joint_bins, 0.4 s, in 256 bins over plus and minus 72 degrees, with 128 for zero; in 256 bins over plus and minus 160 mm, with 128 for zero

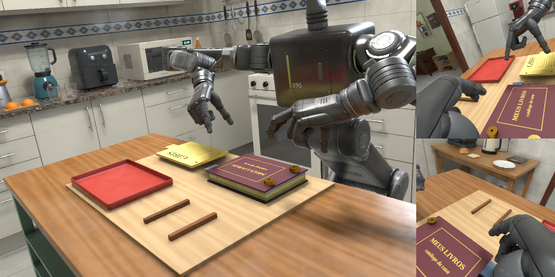R joints 106 55 -98 128 -112 42 -103, 429 -62 144, -8 50 -86, 95 30 9, 72, tips 15 -12 123, 15 105 124, 6 44 74, -10 40 66, -21 39 60. L joints 52 68 -39 107 122 -58 -25, 441 200 145, -9 -50 -86, -57 74 -37, 96, tips 15 12 123, 23 -106 124, 6 -106 125, -10 -40 66, -21 -39 59. Torso joints 241. Base. Camera 1069 650 395, -61 -74 -29, -74 66 -12

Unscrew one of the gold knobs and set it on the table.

128 128 128 128 128 128 128 191 128 128 128 128 128 128 128 128 128 128 128 128 128 128 128 128 128 128 128 128 128 128 255 128 128 128 128 128 128 128 128 128 128 128 128 128 128 128 128 134 114 127
